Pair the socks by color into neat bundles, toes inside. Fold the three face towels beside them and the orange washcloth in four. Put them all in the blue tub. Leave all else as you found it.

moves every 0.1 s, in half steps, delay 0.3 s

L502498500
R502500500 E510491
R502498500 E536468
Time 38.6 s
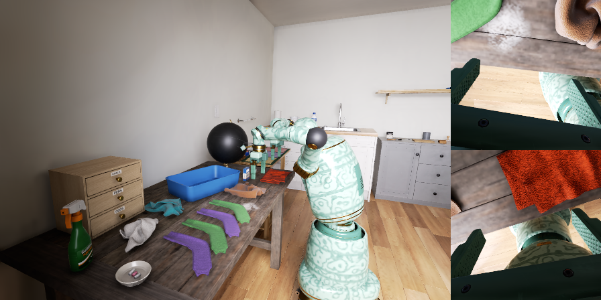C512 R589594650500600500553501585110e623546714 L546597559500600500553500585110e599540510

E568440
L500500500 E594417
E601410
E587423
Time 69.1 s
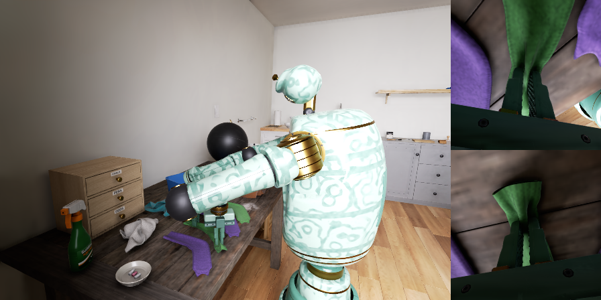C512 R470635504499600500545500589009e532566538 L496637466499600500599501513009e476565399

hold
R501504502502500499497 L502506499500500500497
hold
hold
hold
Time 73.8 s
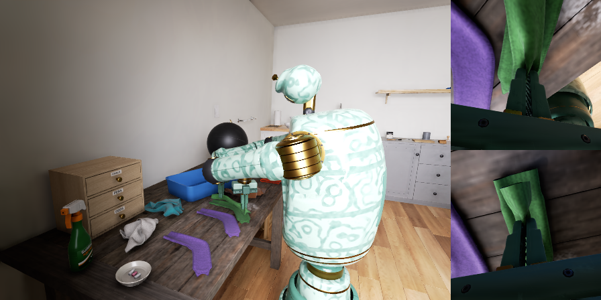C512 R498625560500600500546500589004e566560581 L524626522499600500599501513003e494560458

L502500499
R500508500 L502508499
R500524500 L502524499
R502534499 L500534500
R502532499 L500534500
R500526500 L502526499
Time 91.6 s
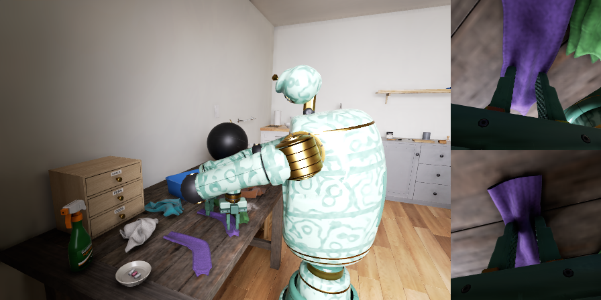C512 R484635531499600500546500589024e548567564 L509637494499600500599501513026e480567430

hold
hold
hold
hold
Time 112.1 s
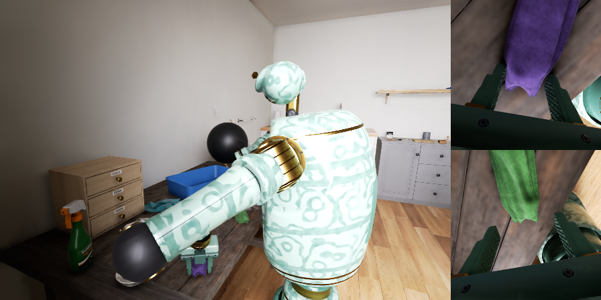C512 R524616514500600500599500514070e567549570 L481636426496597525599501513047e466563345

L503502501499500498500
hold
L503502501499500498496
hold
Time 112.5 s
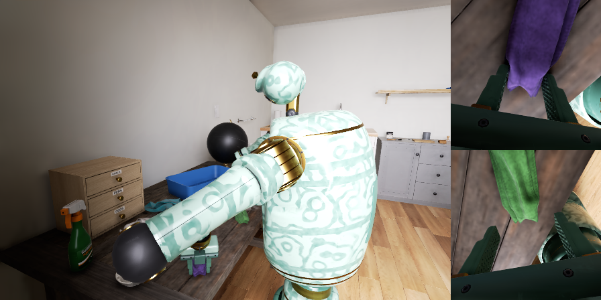C512 R524616514500600500599500514070e567549570 L481636426496597526599501513044e466563345

L504502500502500499496
hold
hold
L502502499499500498500
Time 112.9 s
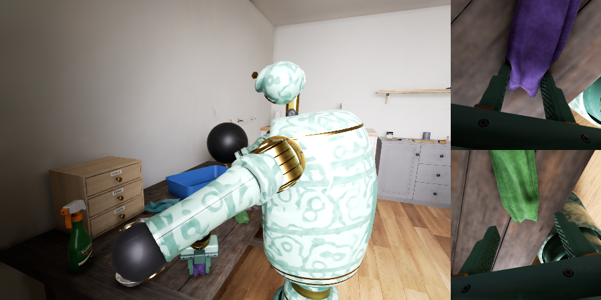C512 R524616514500600500599500514070e567549570 L481636426496597526599501513037e466563345

hold
L502502499500500500496
hold
L503502501499500498496
hold
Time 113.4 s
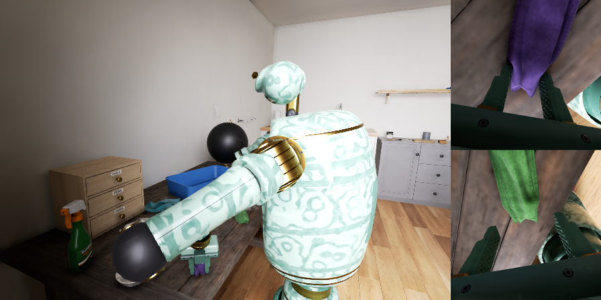C512 R524616514500600500599500514070e567549570 L481636426496597526599501513033e466563345

hold
hold
L502502499502500499496
hold
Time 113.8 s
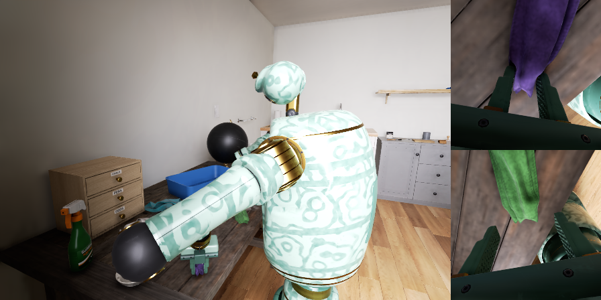C512 R524616514500600500599500514070e567549570 L481636426496597525599500513028e466563345

L502502499499500498496
hold
hold
hold
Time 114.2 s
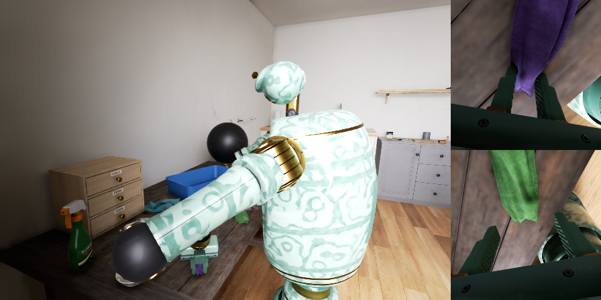C512 R524616514500600500599500514070e567550570 L481636426496597526599500513021e466563345

L503502501502500499496
hold
L504502500500500500496
hold
hold
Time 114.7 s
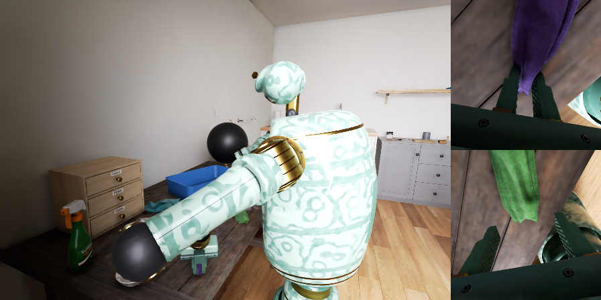C512 R524616514500600500599500514070e567549570 L481636426496596526599500513017e467563345

hold
L503502501499500498496
hold
L502502499502500499497
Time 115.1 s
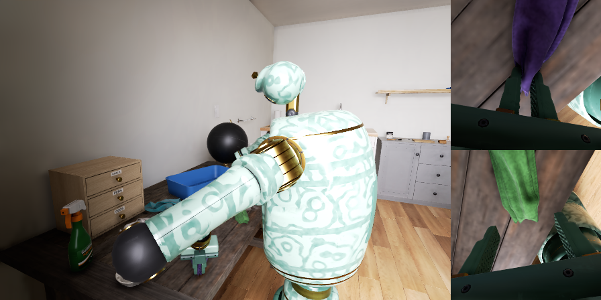C512 R524616514500600500599500514070e567549570 L481636426496597526599501513013e466563345

hold
hold
hold
hold
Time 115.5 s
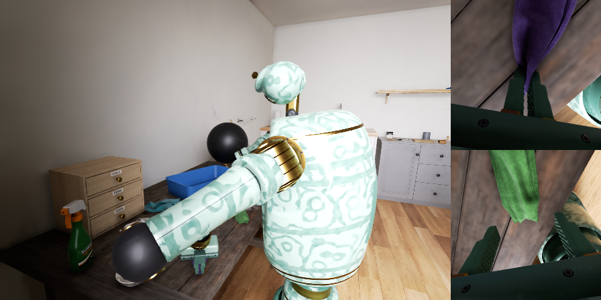C512 R524616514500600500599500514070e567549570 L481636426496596526599500512006e467563345

L500500500
L500500500500500500505
hold
L500500500500500500497
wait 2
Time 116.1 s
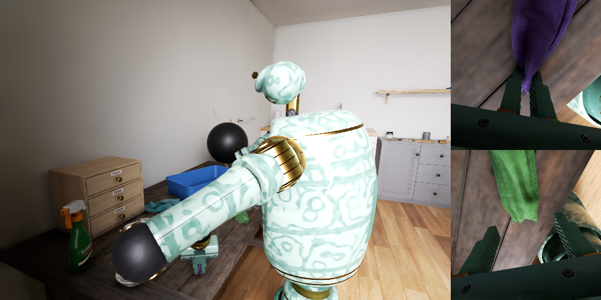C512 R524616514500600500599500514070e567549570 L481636426496596526599500512012e467563345

L500500500500500500497
hold
hold
hold
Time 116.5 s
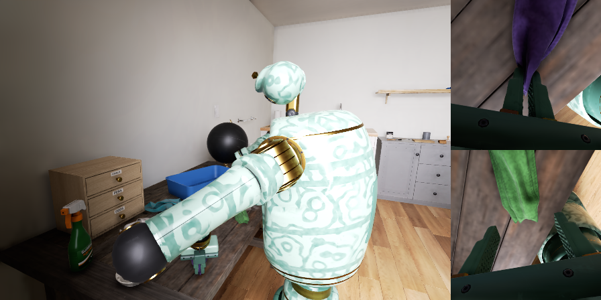C512 R524616514500600500599500514070e567549570 L481636426497596526599500512006e467563345

L502498499
L501492502491500500500
L500482504479500497500
L500470509473500495500
L499464512471500496500
L499464516471500496500
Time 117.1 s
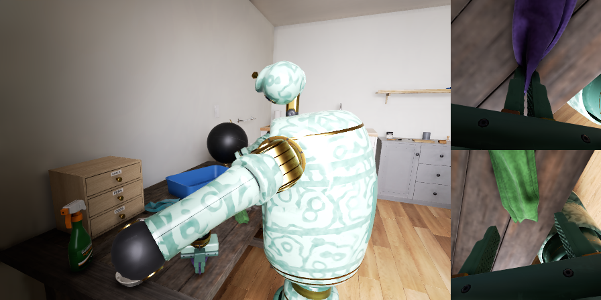C512 R524616514500600500599500514070e567549570 L481635427497598519599500513006e464563349

L499466521471500496500
L499472525471500496500
L499476527471500496500
L499480529471500496500
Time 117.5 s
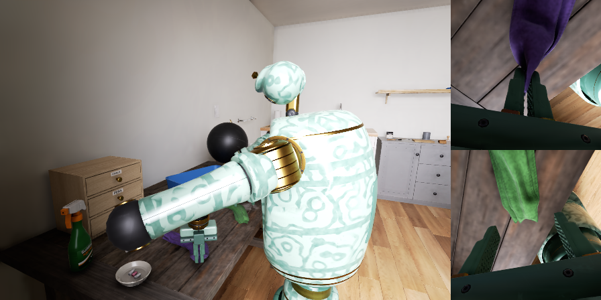C512 R524616514500600500599500514070e567549570 L481627430501600499599500513006e456558365

L498484532472502498500
L496488533472502498500
L497490535471500496500
L498496534471500496500
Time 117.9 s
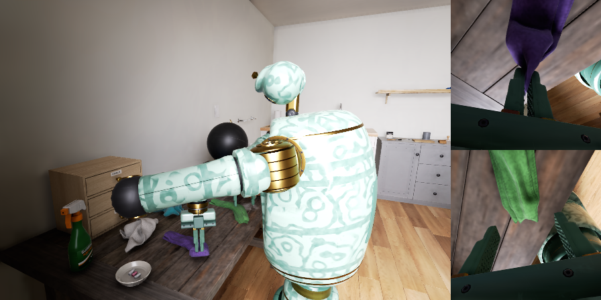C512 R524616514500600500599500514070e567549570 L480623437503597477599500513006e452552385

L498502534474500497500
L496508533474500497500
L497512530474500497500
L499516529474500497500
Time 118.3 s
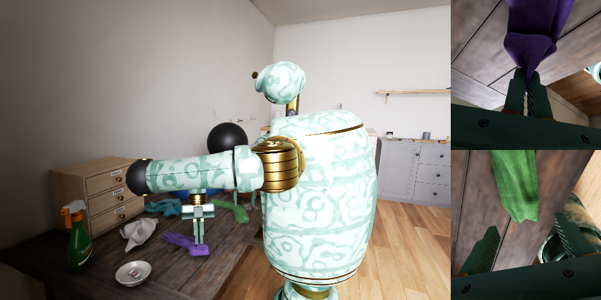C512 R524616514500600500599500514070e567549570 L479622444506590457599500513006e453548404

L499518527474500497500
L500524522474502497500
L500528518474502497500
L501520511482500500500
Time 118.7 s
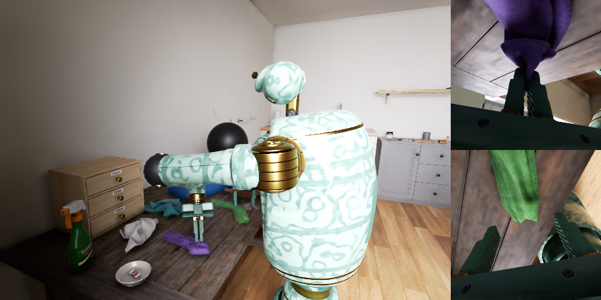C512 R524616514500600500599500514070e567549570 L478625451508579440599500513006e460550421

L500506504494500501500
hold
hold
L501486493514500502500
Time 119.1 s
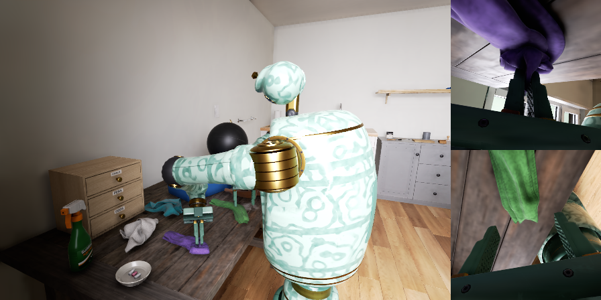C512 R524616514500600500599500514070e567549570 L478629454509570429599500513006e467554431

L501474484524500504500
L502472477529500504500e454478427
L504476476529500504500
L501480475529498504500
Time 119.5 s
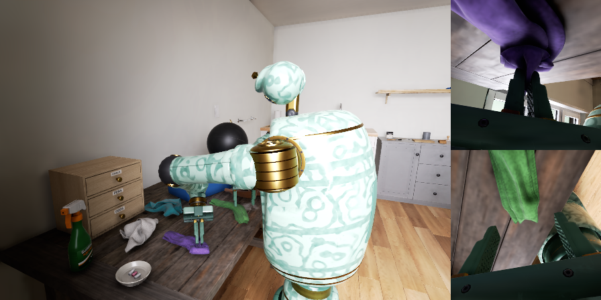C512 R524616514500600500599500514070e567549570 L478626452508577436599501513006e462550425

L501484475528498502500
L503490474528500502500
L504496471528500502500
L504502467529500504500
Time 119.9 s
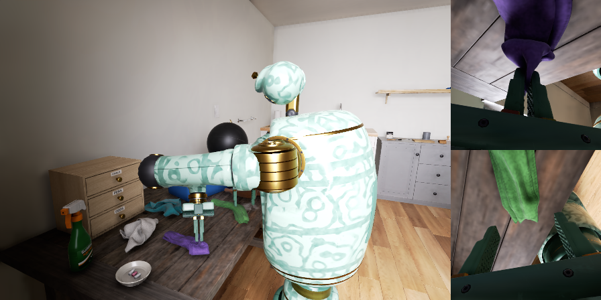C512 R524616514500600500599500514070e567550570 L478622447505589455599500513006e454548408

L503506465530500503500
L504512463530498503500
L503516461529498504500
L504520463529500504500
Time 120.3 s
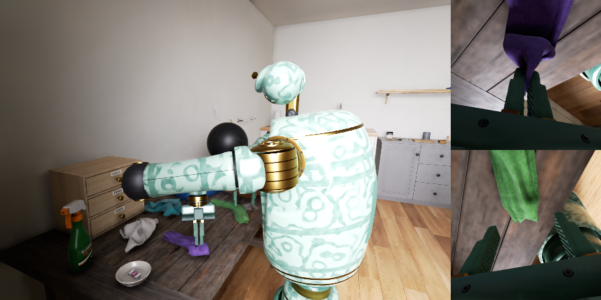C512 R524616514500600500599500514070e567550570 L479623440503597476599500513006e451551389

L505520469529500504500
L504522471523500502500
L503526474519500502500
L504530476516500501500
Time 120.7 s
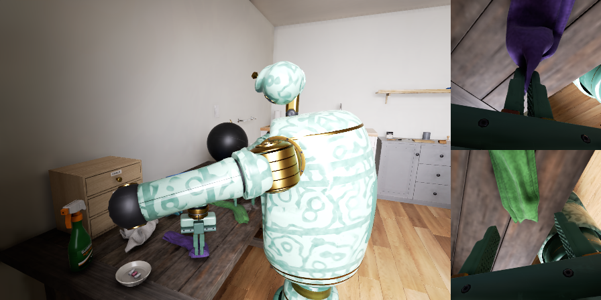C512 R524616514500600500599500514070e567550570 L480627432500600497599500513006e455557368

L505532478514500502500
L503526483514498502500
L500518491514498502515
L500508496510500502500
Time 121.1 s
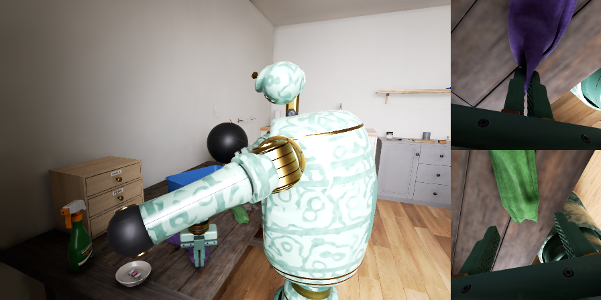C512 R524616514500600500599500514070e567550570 L481633427499599510599500512006e461562355

hold
hold
L500500500500500500522
hold
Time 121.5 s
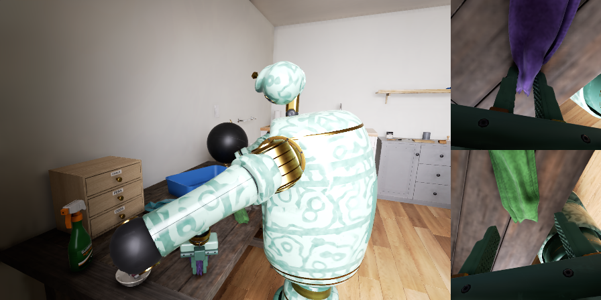C512 R524616514500600500599500514070e567550570 L481636426498599517599500513021e464563349

L500500500500500500521
hold
L503498501500502500500
L502490499494510501500
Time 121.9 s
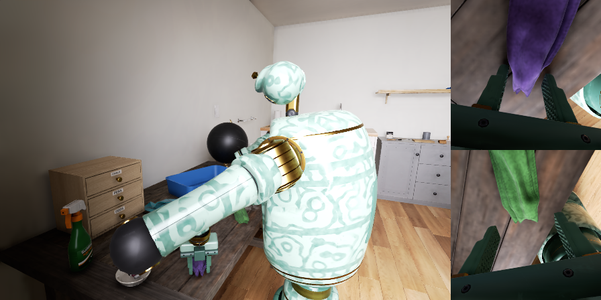C512 R524616514500600500599500514070e567550570 L481636426498599517599500513064e464563349

L502482499487518500497
L501474502485522501500
L501468502485522501500
L501468502485522501500
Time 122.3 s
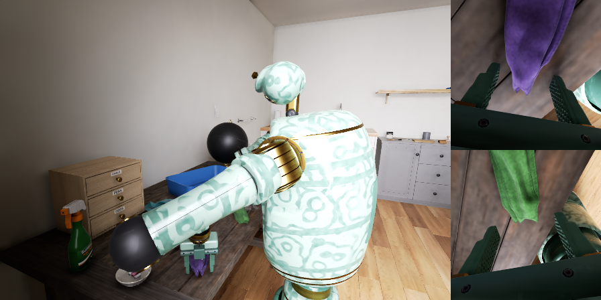C512 R524616514500600500599500514070e567550570 L481634426499599513600500506061e462562352

L500474500485522501497
L500484500489526501500
L500490500496532500500
L500492500500534500500
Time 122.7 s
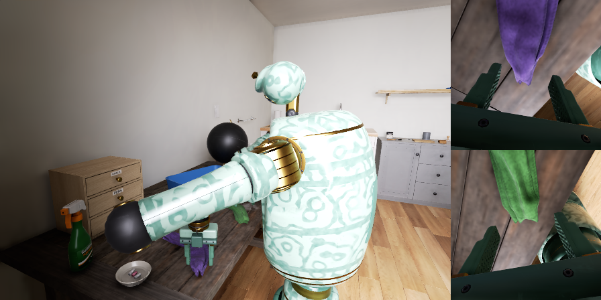C512 R524616514500600500599500514070e567550570 L481628426500600502599501489058e458557359

L501492502500534500496
L501494502500534500500
L501494502500534500500
L500494500500534500500
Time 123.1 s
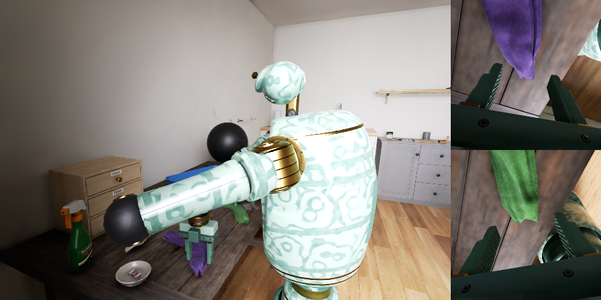C512 R524616514500600500599500514070e567550570 L481626426500600500593500464054e457556360

L500496500501534502496
L500496500501534502500
L500496500500534500500
L500496500500534500500
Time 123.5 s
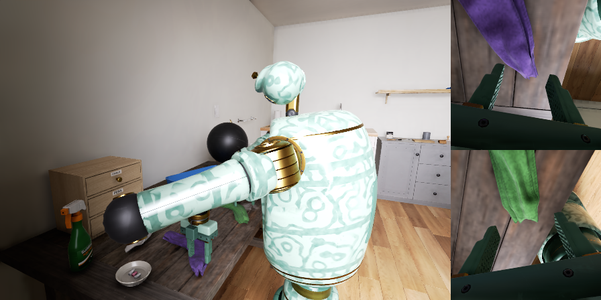C512 R524616514500600500599500514070e567550570 L481625427500600500581500441050e457556360

L500496500500534500496
L502496499500534500500
L500498500500534500500
L500498500500534500500
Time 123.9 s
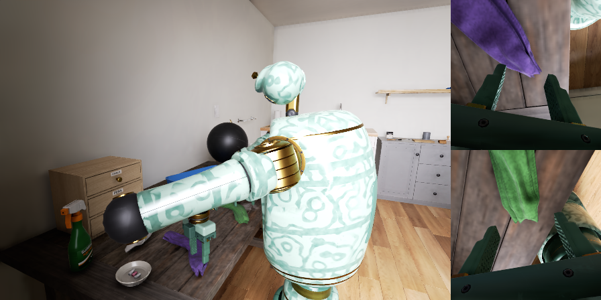C512 R524616514500600500599500514070e567550570 L481624427500600500563500422046e457556360

L500498500500534500496
L502498499501534502500
L502498499501534502500
L500498500500534500500
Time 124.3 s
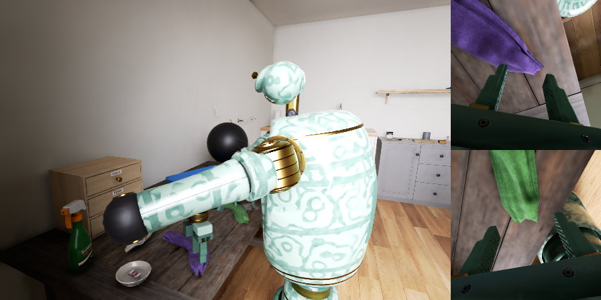C512 R524616514500600500599500514070e567550570 L481624427500600500540500408042e457556360

L500498500500532500500
L502500499500520500500
L502500499500506500497
L500498500500500500497
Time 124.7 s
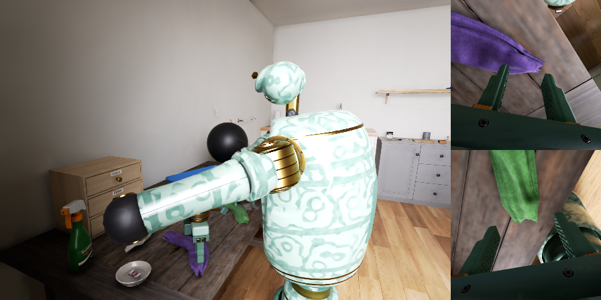C512 R524616514500600500599500514070e567550570 L481623427500600500516500401042e457556360

L500498500
hold
hold
L500524496504500500506
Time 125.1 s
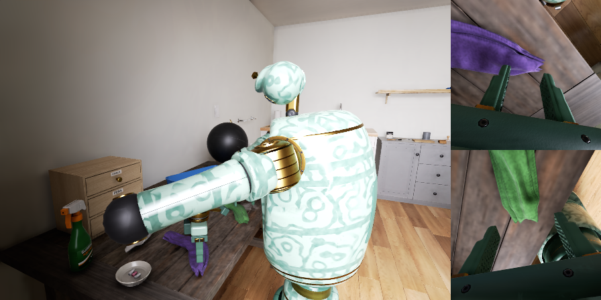C512 R524616514500600500599500514070e567550570 L481623427500600500513500401039e457556360

L501546493510500502511
L500548491512500503500
L499538494512502501500
L499528498507500501500
L500522500
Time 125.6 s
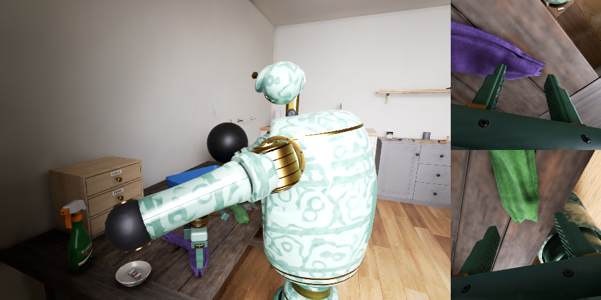C512 R524616514500600500599500514070e567550570 L481630426499600504513504401050e460561356

L500516500
L502512499
hold
hold
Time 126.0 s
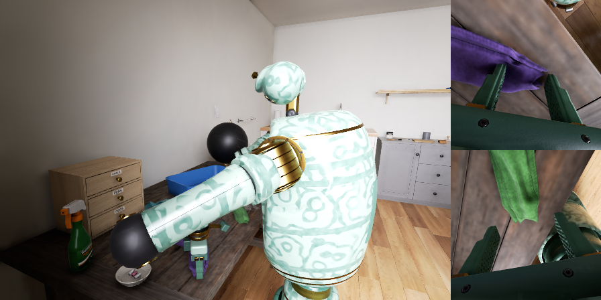C512 R524616514500600500599500514070e567550570 L481636425499600508512508401050e462564354

hold
hold
L500506500502500499496
hold
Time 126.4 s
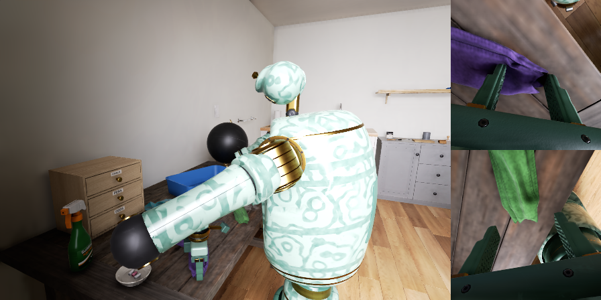C512 R524616514500600500599500514070e567550570 L481636425498600508512508401050e462564354

L502506499502500499496
hold
L501506502
hold
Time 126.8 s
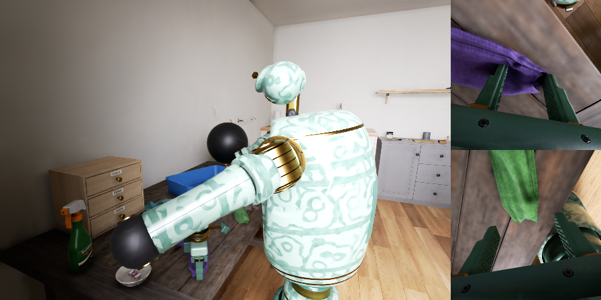C512 R524616514500600500599500514070e567550570 L481636425499600508512508401044e462564354

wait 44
L501506502502500499496
hold
L501506502502500499496
L500506500502500499496
hold
hold
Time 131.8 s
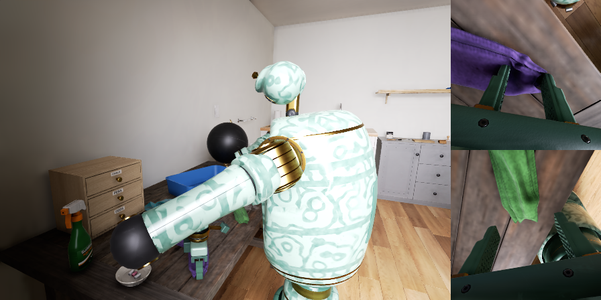C512 R524616514500600500599500514070e567550570 L481636425499600508512508401039e462564354

L500506500500500500496
hold
L501506502502500499497
hold
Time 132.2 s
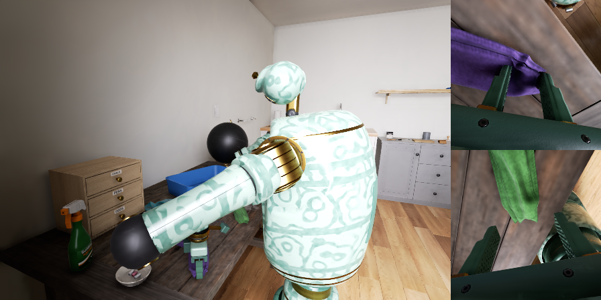C512 R524616514500600500599500514070e567550570 L481636425499600508512508401033e462564354

hold
hold
L502506499500500500496
hold
